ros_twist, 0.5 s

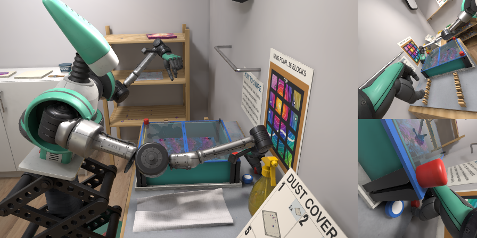R 722 -128 27, 39 10 -91, -26 97 0, 10, tips 15 30 124, 15 66 126, 7 44 74, -10 40 66, -22 39 60. L 443 389 243, 19 -43 -88, -37 80 -47, 17, tips 15 -25 125, 15 -69 125, 7 -43 74, -10 -41 66, -21 -39 59. Base. Camera 414 -1032 613, 3 92 -39, 100 -4 -2

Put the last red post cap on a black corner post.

right_twist: {linear: {x: 0.000, y: 0.000, z: 0.000}, angular: {x: 0.00, y: 0.00, z: 0.00}}
right_gripper: {position: 0.000}
right_thumb: {thumb_x: 0.003, thumb_y: 0.025, thumb_z: -0.008}
right_index: {index_x: 0.005, index_y: -0.028, index_z: -0.009}
right_middle: {middle_x: 0.001, middle_y: 0.000, middle_z: -0.005}
right_ring: {ring_x: 0.000, ring_y: 0.001, ring_z: -0.005}
right_little: {little_x: 0.001, little_y: 0.000, little_z: -0.003}
left_twist: {linear: {x: 0.000, y: 0.000, z: 0.000}, angular: {x: 0.00, y: 0.00, z: 0.00}}
left_gripper: {position: 0.017}
left_thumb: {thumb_x: 0.000, thumb_y: 0.000, thumb_z: 0.000}
left_index: {index_x: 0.000, index_y: 0.000, index_z: 0.000}
left_middle: {middle_x: 0.000, middle_y: 0.000, middle_z: 0.000}
left_ring: {ring_x: 0.000, ring_y: 0.000, ring_z: 0.000}
left_little: {little_x: 0.000, little_y: 0.000, little_z: 0.000}
cmd_vel: {linear: {x: 0.000, y: 0.000}, angular: {z: 0.000}}
